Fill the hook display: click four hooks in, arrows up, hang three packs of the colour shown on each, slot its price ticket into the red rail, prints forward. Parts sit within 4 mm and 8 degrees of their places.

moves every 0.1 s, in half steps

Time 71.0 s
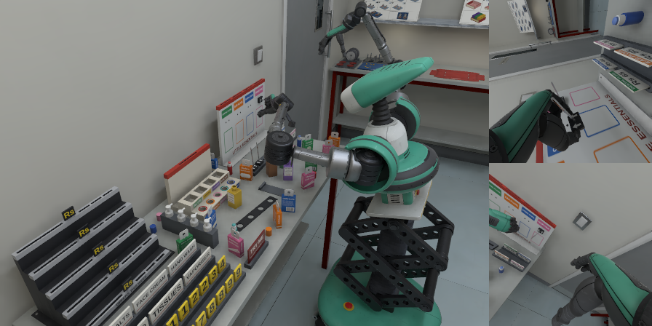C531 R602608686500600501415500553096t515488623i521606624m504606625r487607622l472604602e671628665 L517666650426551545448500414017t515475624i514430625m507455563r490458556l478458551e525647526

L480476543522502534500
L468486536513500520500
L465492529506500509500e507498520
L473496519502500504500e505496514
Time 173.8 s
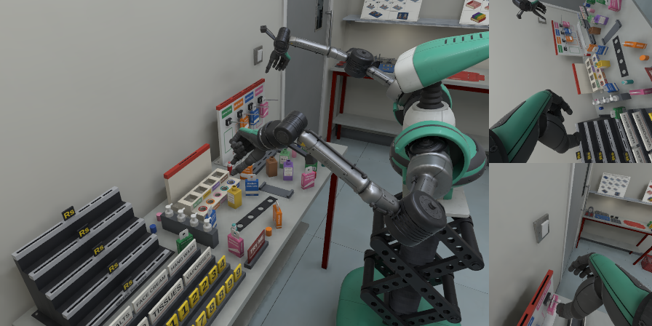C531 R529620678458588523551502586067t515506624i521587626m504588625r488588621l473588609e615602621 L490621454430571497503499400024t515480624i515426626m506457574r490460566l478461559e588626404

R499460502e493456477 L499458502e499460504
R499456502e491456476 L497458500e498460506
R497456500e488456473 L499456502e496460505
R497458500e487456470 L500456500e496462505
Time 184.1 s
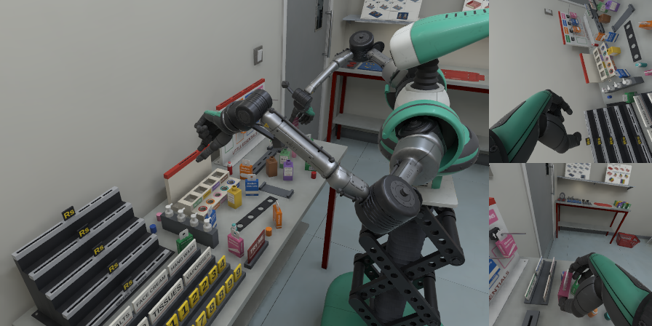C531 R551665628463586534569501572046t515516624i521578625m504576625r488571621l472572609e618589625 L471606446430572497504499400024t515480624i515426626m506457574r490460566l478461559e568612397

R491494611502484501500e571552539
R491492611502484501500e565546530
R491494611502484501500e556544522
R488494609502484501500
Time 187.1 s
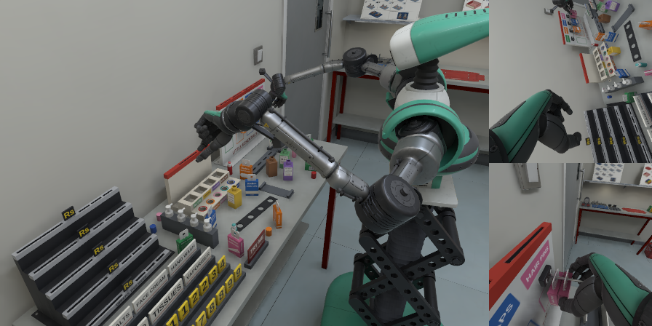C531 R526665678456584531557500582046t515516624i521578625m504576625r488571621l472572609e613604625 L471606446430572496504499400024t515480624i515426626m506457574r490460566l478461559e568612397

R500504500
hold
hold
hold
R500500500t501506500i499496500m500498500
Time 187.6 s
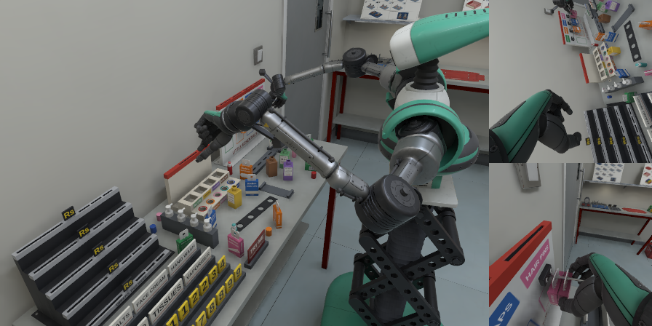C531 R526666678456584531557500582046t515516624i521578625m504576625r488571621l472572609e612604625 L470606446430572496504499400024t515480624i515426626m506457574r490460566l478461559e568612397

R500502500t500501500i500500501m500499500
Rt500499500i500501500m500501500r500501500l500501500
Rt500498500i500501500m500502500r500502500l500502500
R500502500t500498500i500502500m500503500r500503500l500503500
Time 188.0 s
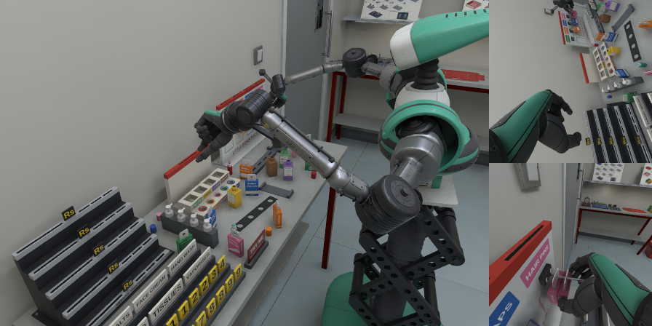C531 R526666678456584531557500582049t515515625i521580626m504576625r488572622l472573609e612604625 L471606446430572497504499400024t515480624i515426626m506457574r490460566l478461559e568612397

R500500500t500497500i500503500m500504500r500504500l500504500
R505490496t500492500i500508500m500509500r500513500l500513500
R510478493t500487500i500512500m500513500r500518500l500518498
R521460486t500486500i500514500m500515500r500520500l500518496
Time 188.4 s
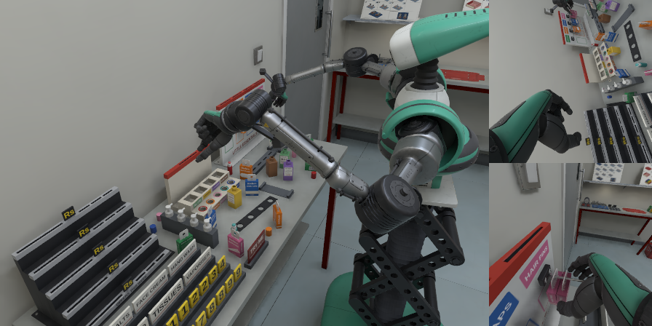C531 R526664677456584531557500582065t515507625i521588626m504586625r488584622l472587609e614603626 L470606446430572496504499400024t515480624i515426626m506457574r490460566l478461559e568612397

R528446476i500508499
R533440460
R532446441500496500500
R525466421500492500500e538476509
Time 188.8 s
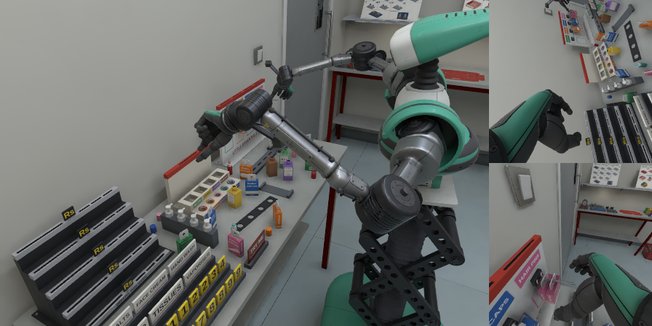C531 R533653670455584531557500582084t515497625i521596625m504596625r488597622l472597606e623598629 L471606446430572497504499400024t515480624i515426626m506457574r490460566l478461559e568612397

R514486405500488500500
R507502392500488500500
R506512386500486500500
R504514382499486502500
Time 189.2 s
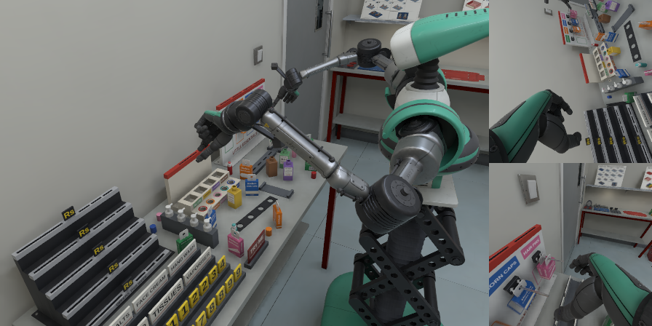C531 R535652648452583527549500587084t515497625i521596625m504596625r488597622l472597606e626596630 L471606446430572496504499400024t515480624i515426626m506457574r490460566l478461559e568612397

R504516382499486502500
R503516384500486500500
R503516384500484500500e464492485
R501516383500484500500
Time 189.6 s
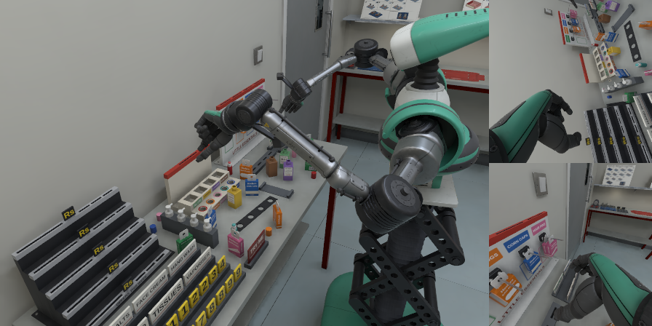C531 R536655624449583523540500591084t515497625i521596625m504596625r488597622l472597606e622595628 L471606446430572496504499400024t515480624i515426626m506457574r490460566l478461559e568612397

R503514384500486500500
R503514384500486500500
R503514384499486502500
R503514384499484502500
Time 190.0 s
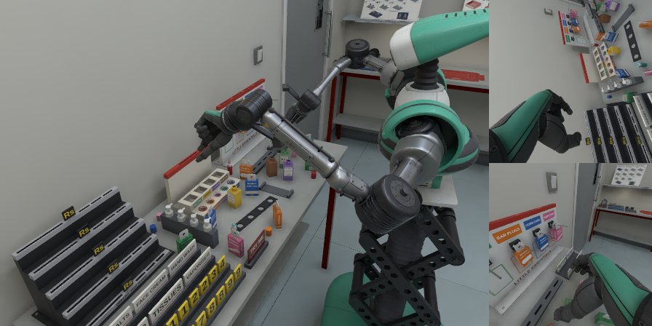C531 R537658602446582518532500595084t515497625i521596625m504596625r488597622l472597606e611595623 L471606446430572496504499400024t515480624i515426626m506457574r490460566l478461559e568612397

R504514385499484502500
R504512385500486500500e431496445
R502512386502486501500e426478429
R502512386500486503500e430458417
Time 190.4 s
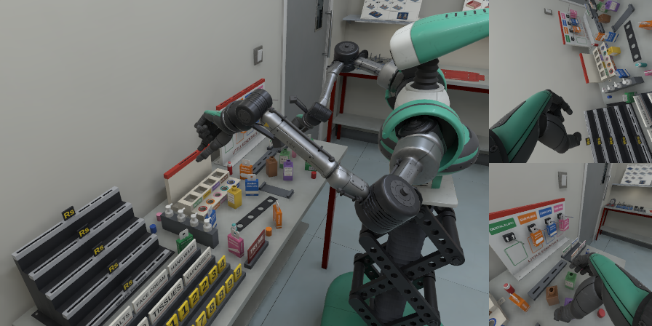C531 R538661575444582512521500598084t515497625i521596625m504596625r488597622l472597606e597594612 L471606446430572496504499400024t515480624i515426626m506457574r490460566l478461559e568612397

R502514386499486502500e436484422
R503514387499486502500e441516425
R503514387499484502500
R503514387499484502500
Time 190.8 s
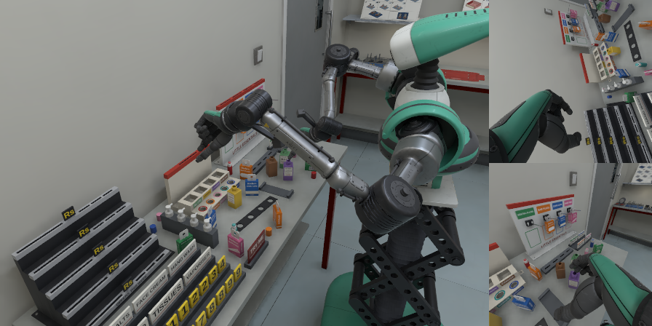C531 R539664554442581507512500599084t515497625i521596625m504596625r488597622l472597606e584594595 L470606446430572496504499400024t515480624i515426626m506457574r490460566l478461559e568612397

R502512386499486502500
R501514383499486502500
R503514384500484503500e469550419
R500514387500484503500e476578429
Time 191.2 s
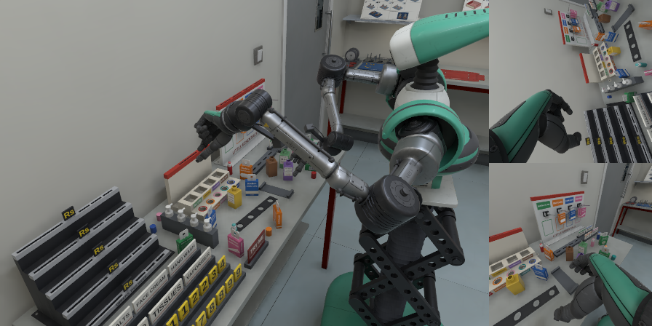C531 R539667526440580500501500600084t515497625i521596625m504596625r488597622l472597606e576600577 L470606446430572496504499400024t515480624i515426626m506457574r490460566l478461559e568612397

R497518395499486502500e485586431
R489528412499488502500e493574437
R478540433499490502500e500566447
R469550459e505566466
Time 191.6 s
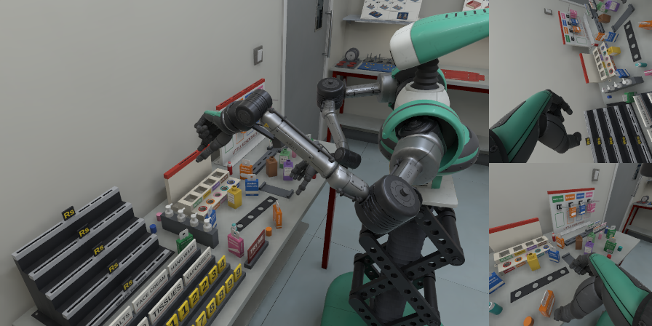C531 R538673507440580495493500600084t515497625i521596625m504596625r488597622l472597606e574616563 L471606446430572496504499400024t515480624i515426626m506457574r490460566l478461559e568612397

R465550481e509560484
R471540495e509546494
R480526503e506528499
R490512503e503514502
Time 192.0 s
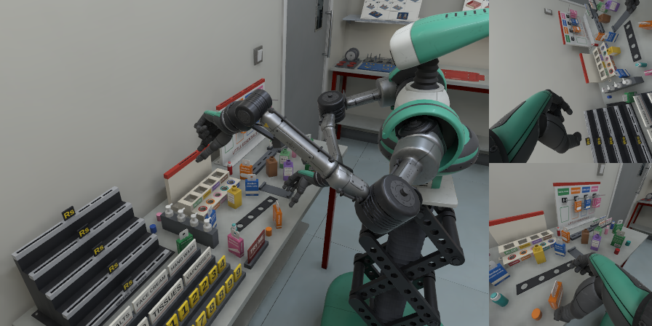C531 R532681504440580495492500600084t515497625i521596625m504596625r488597622l472597606e576626561 L470606446430572496504499400024t515480624i515426626m506457574r490460566l478461559e568612397

hold
hold
hold
hold
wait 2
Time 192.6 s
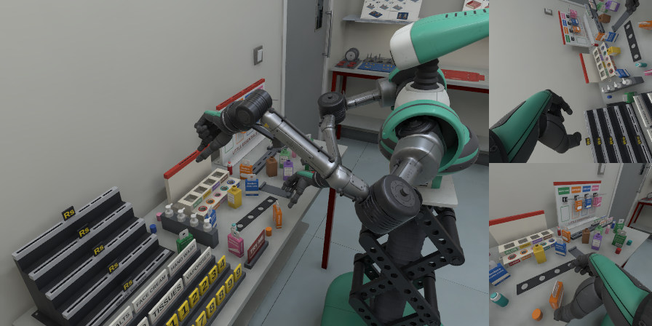C531 R531682505440580495492500600084t515497625i521596625m504596625r488597622l472597606e576627561 L470606446430572496504499400024t515480624i515426626m506457574r490460566l478461559e568612397

R487518500500494500500t500505500i500493500m500494500r500495500l500485503e503516502
R474538498500490500500t500510500i500487500m500489500r500489500l500479503e509532504
R466554499500488500500t500511500i500487500m500488500r500488500e515548504
R461556498499488502500t500510500i500487500m500488500r500488500e517550501
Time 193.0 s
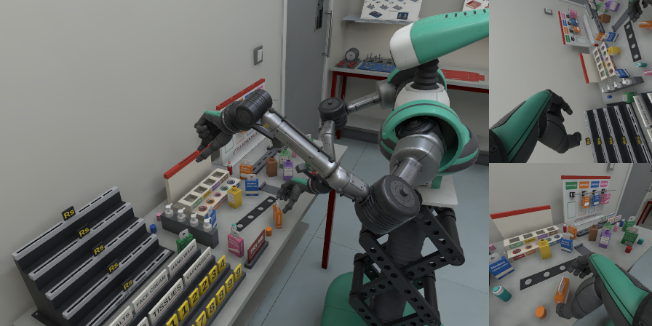C531 R526690504441580491485500599062t515507625i521583625m504585625r488586622l472577609e578632561 L470606446430572496504499400024t515480624i515426626m506457574r490460566l478461559e568612397

R471546498t500510500i500489500m500488500r500488500e517542498
R482528497500496500500t500510500i500495500m500495500r500494500e512528494
R492514497t500508500i500496500m500495500r500495500e508520496
R498512499t500501500i500498500m501500500r500495500l501498500e508518499
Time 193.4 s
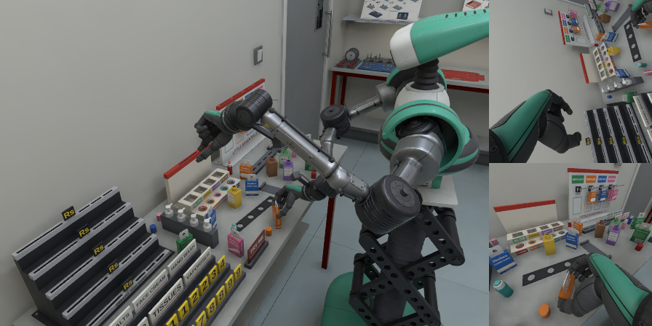C531 R522695504441580489482500598049t516514625i521577625m504578626r488576622l472576609e581639561 L471606446430572496504499400024t515480624i515426626m506457574r490460566l478461559e568612397

R500506500t500504499i499495499m500498499
Rt500509498i499493499m500497499
hold
Rt500512499i500492500m500496500r500497500l500497500
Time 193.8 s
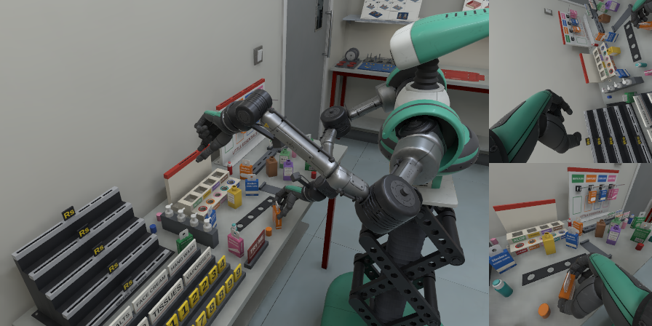C531 R522696504441580489482500598048t515514624i521576625m504577625r488572622l473574609e581640561 L471606446430572496504499400024t515480624i515426626m506457574r490460566l478461559e568612397

hold
R500494500i500491499m500495499
R500486500e502506504
R499466502e498498509
R500444500e493486512
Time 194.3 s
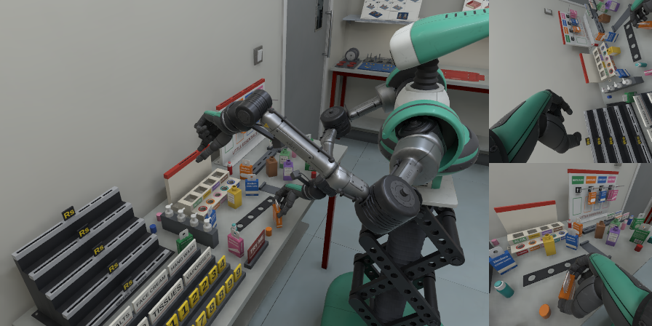C531 R522693504441580489482500598047t515514624i521575626m504576625r488570622l473572609e581641561 L470606446430572496504499400024t515480624i515426626m506457574r490460566l478461559e568612397

R499420502
R499408504
R499408517500502500500
R499422534500506500500e486446532
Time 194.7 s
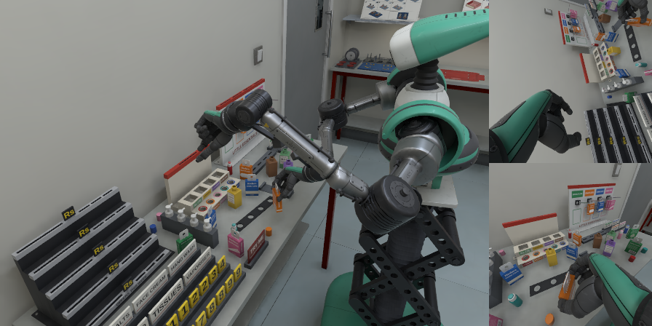C531 R522675505441580489483500598047t515514624i521575626m504576625r488570622l473572609e578633565 L470606446430572497504499400024t515480624i515426626m506457574r490460566l478461559e568612397

R498448562500512500500e489448547
R499468584500516500500e498458562
R501486601501518498500e504458571
R499490607503518500500e507440573
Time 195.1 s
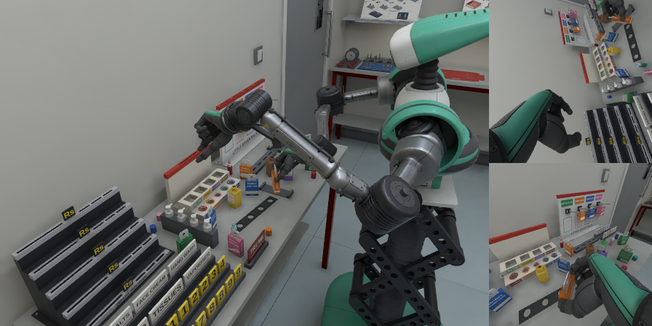C531 R522667521440580495492501600047t515514624i521575626m504576625r488570622l473572609e577623577 L470606446430572497504499400024t515480624i515426626m506457574r490460566l478461559e568612397

R499494610502520501500e511430568
R499494610500520500500e516426565
R501494611501520498500e521428559
R501494611501520498500e526436555
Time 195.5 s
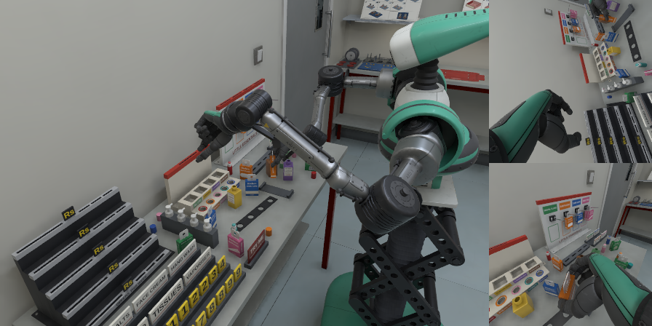C531 R521666544439580504506500600047t515514624i521575626m504576625r488570622l473572609e580609591 L471606446430572497504499400024t515480624i515426626m506457574r490460566l478461559e568612397

R499492610501522498500e528438546
R499494610498522499500e530448543
R499494610500520500500e533466545
R501494608501520498500
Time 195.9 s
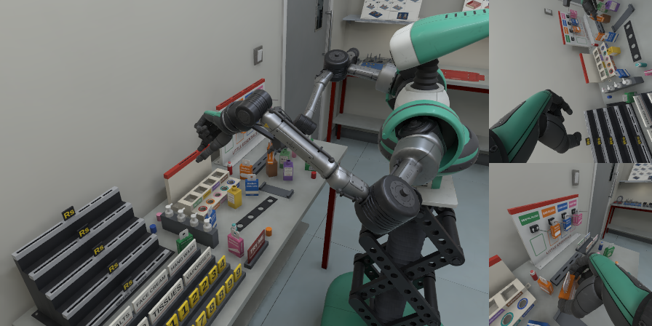C531 R521665567441580512521500598047t515514624i521575626m504576625r488570622l473572609e587598601 L470606446430572497504499400024t515480624i515426626m506457574r490460566l478461559e568612397

R501494608501520498500
R499494610500520500500
R499492610500520500500
R499492610500520500500
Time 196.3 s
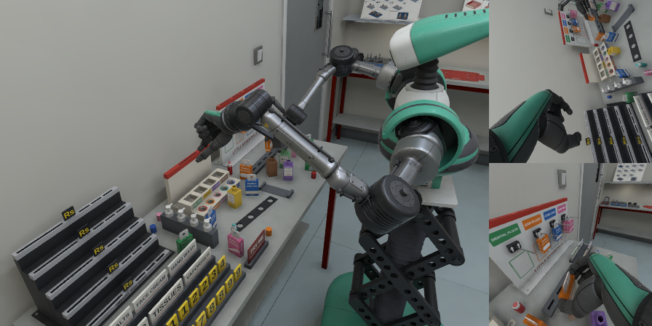C531 R520664591443580520534500594047t515514624i521575626m504576625r488570622l473572609e595597611 L470606446430572497504499400024t515480624i515426626m506457574r490460566l478461559e568612397

R501494608501520498500
R498494609501518498500
R494496604500518500500
R489496597502516501500
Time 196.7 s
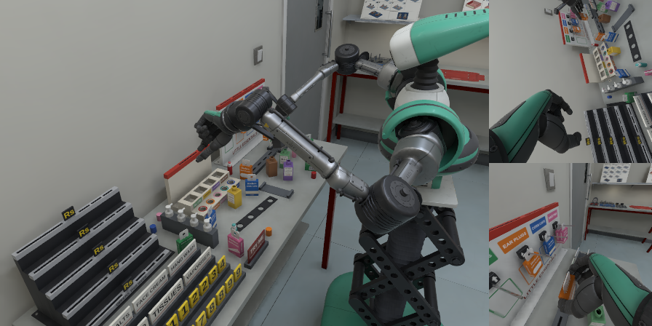C531 R519662614447580528547500588047t515514624i521575626m504576625r488570622l473572609e601598617 L471606446430572497504499400024t515480624i515426626m506457574r490460566l478461559e568612397

R482500579502512501500
R474500561500508500500
R475502536500504500500
R481502518
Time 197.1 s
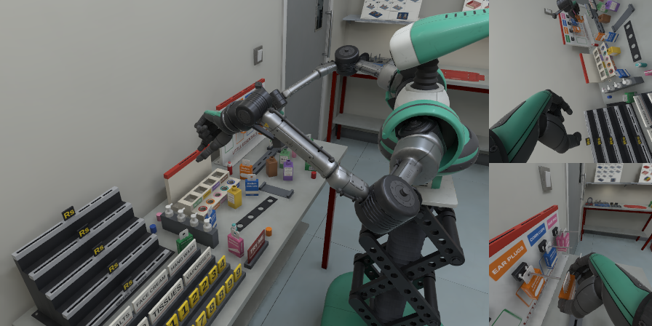C531 R515663627449580531552500585047t515514624i521575626m504576625r488570622l473572609e601599617 L470606446430572496504499400024t515480624i515426626m506457574r490460566l478461559e568612397

R491500506
hold
hold
hold
R500500500
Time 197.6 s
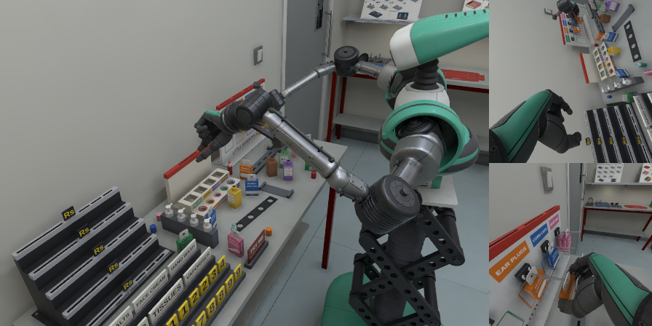C531 R513663628449580531552500585047t515514624i521575626m504576625r488570622l473572609e600600616 L470606446430572496504499400024t515480624i515426626m506457574r490460566l478461559e568612397

hold
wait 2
R500498500500500503500t502512499m500497500
R499498502501498506500
R491500508501496506500
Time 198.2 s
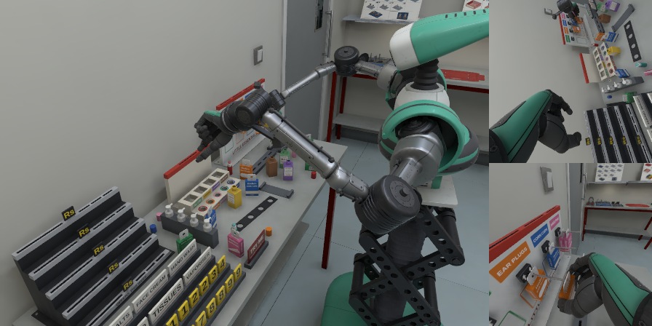C531 R513663628447579531551501586047t516514625i521575626m504576626r488570622l473572609e600600617 L470606446430572497504499400024t515480624i515426626m506457574r490460566l478461559e568612397

R481502515502496504500
R467504523502498504500
R458506526
R453506525
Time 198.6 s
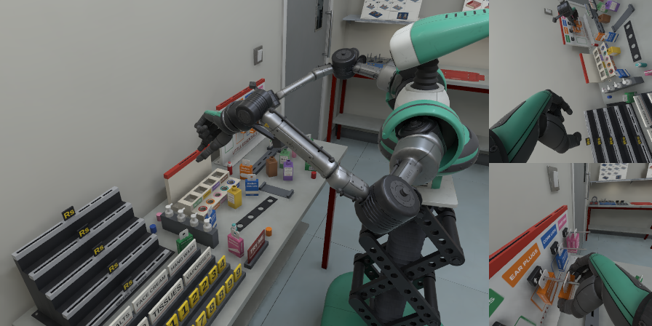C531 R506664633445577531550501586047t516514625i521575626m504576626r488570622l473572609e598602615 L471606446430572496504499400024t515480624i515426626m506457574r490460566l478461559e568612397

R459506521
R472504517
R486500509
R495500504
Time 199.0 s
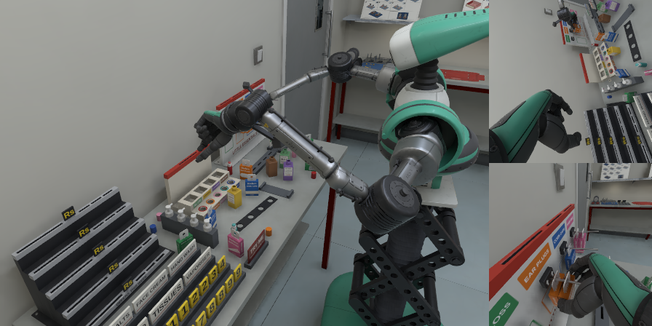C531 R500665636445577531550501587047t516514625i521575626m504576626r488570622l473572609e594604611 L470606446430572496504499400024t515480624i515426626m506457574r490460566l478461559e568612397

hold
R502502501
R500504500
hold
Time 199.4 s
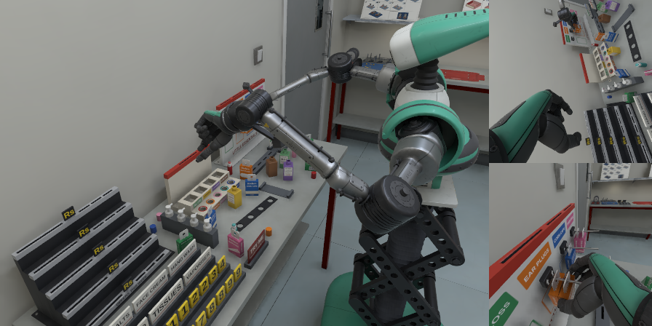C531 R500665636445577531550501587047t516514625i521575626m504576626r488570622l473572609e594605611 L470606446430572496504499400024t515480624i515426626m506457574r490460566l478461559e568612397

Rt500512498
hold
hold
R502500501t500506500i500496500m500498500
R502502501t501500500i500500501m500499500
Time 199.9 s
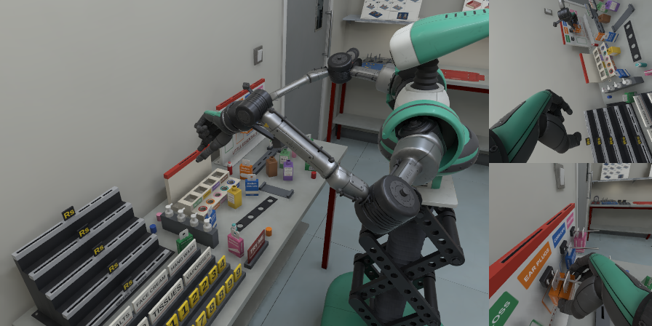C531 R500665636445577531550501587048t515513624i521575626m504576626r488570622l473572609e593605611 L470606446430572496504499400024t515480624i515426626m506457574r490460566l478461559e568612397

Rt500499500i500501500m500501500r500501500l500501500
Rt500499500i500502500m500502500r500502500l500502500
R500502500t500499500i500502499m500503500r500503500l500503500
Rt500498500i500503500m500503500r500504500l500504500
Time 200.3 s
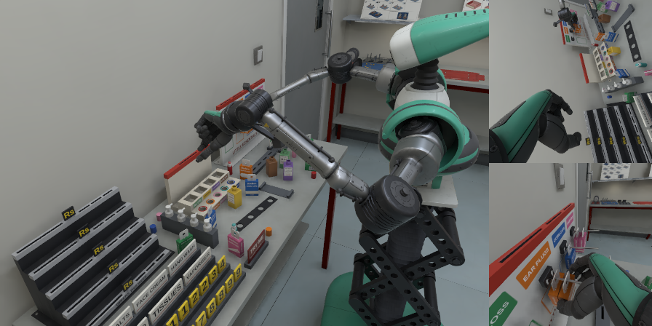C531 R500666636445577531550501586052t516511624i521578626m504578626r488572622l473573609e594605611 L471606446430572496504499400024t515480624i515426626m506457574r490460566l478461559e568612397

R505492496t500493500i500509500m500509500r500513500l500513500
R513480492t499489500i500514500m500513500r500520500l500517500
R525462487t499487500i500515499m500515499r500520500l500517498
R536452479500498500500t500492500r500513499
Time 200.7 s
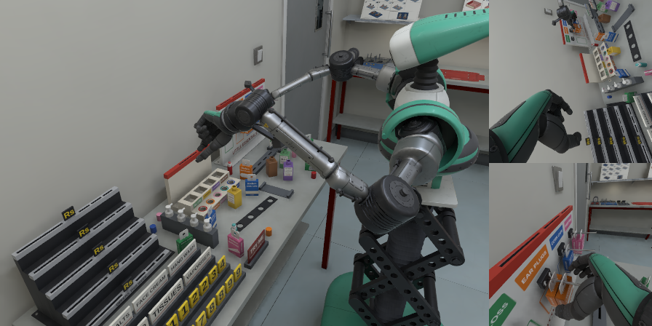C531 R502663635445577531550501586071t515503624i521589626m504589626r488588622l472589609e596602613 L470606446430572496504499400024t515480624i515426626m506457574r490460566l478461559e568612397

R552446474498490499500l500506498
R563452473500480497500i500502500r500502500
R572472474498466496500
R575494477498454496500
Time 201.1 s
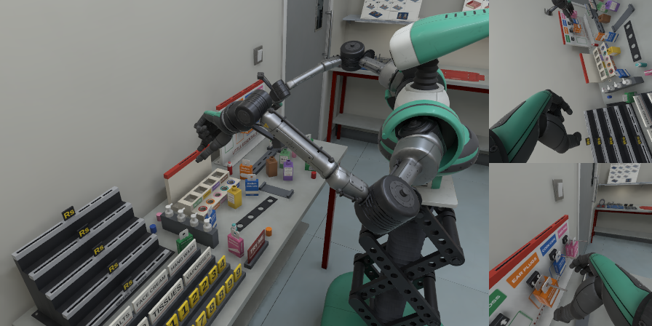C531 R515653629442578523538500593085t515497624i521597625m504596625r488597622l473596607e609595622 L470606446430572497504499400024t515480624i515426626m506457574r490460566l478461559e568612397

R579510479496444495500
R579520479496436495500
R577522478496434495500
R577522475498434496500
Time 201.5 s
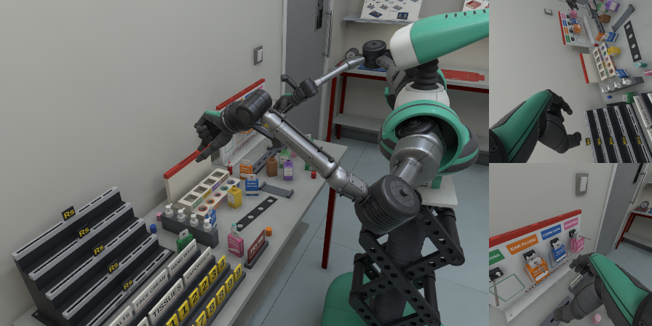C531 R531656624440580497496501600085t515497624i521597625m504596625r488597622l473596607e636599633 L470606446430572497504499400024t515480624i515426626m506457574r490460566l478461559e568612397

R575522477499434494500
R575522477499434494500
R574522478501436496500
R574522478500436497500
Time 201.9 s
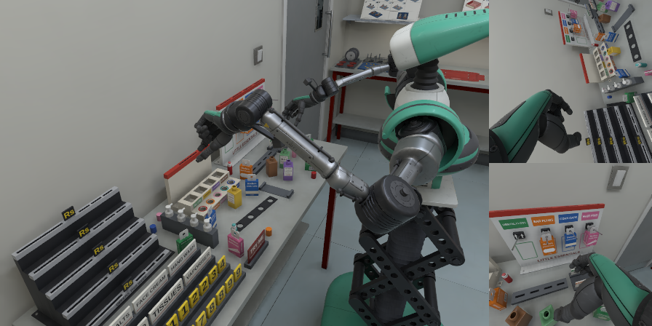C531 R547661618451583472451501587085t515497624i521597625m504596625r488597622l473596607e665610632 L471606446430572497504499400024t515480624i515426626m506457574r490460566l478461559e568612397

R573522477501434496500
R573520477502434497500
R571522476503436500500
R567526475503438500500
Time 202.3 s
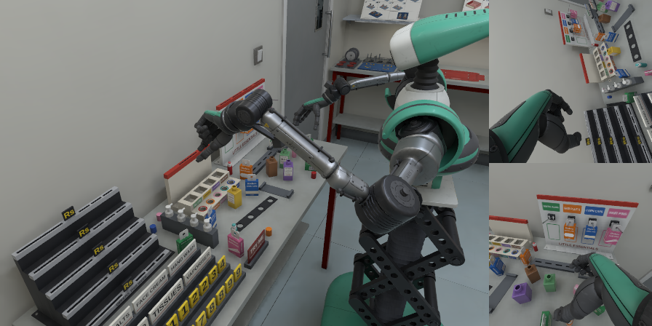C531 R563666613470584456418500557085t515497624i521597625m504596625r488597622l473596607e683617625 L471606446430572497504499400024t515480624i515426626m506457574r490460566l478461559e568612397

R552536472501448498500
R534544468501462498500
R515554466501478498500
R501556468501490498500
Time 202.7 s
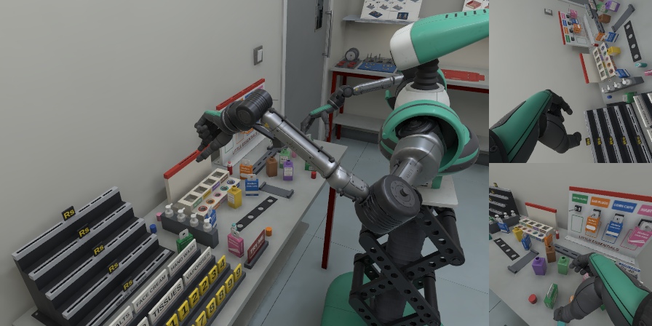C531 R571675607483586451405499532085t515497624i521597625m504596625r488597622l473596607e686617623 L471606446430572497504499400024t515480624i515426626m506457574r490460566l478461559e568612397

R497544475e475484516
R498526483
R499512492
hold
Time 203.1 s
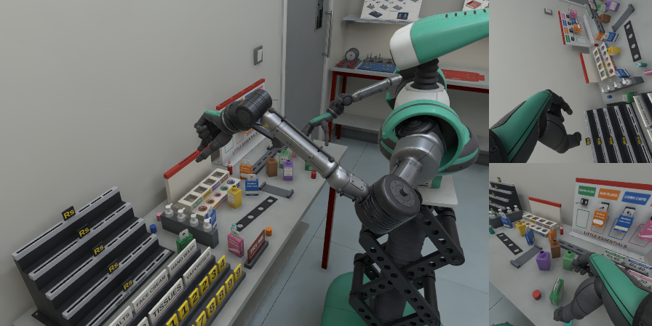C531 R571681603484586451405500530085t515497624i521597625m504596625r488597622l473596607e682615626 L470606446430572496504499400024t515480624i515426626m506457574r490460566l478461559e568612397

hold
hold
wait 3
R494518491500498500500t500506500i500493500m500494500r500495500l500495502
R487540480503496500500t500511500i500488500m500488500r500489500l500489503
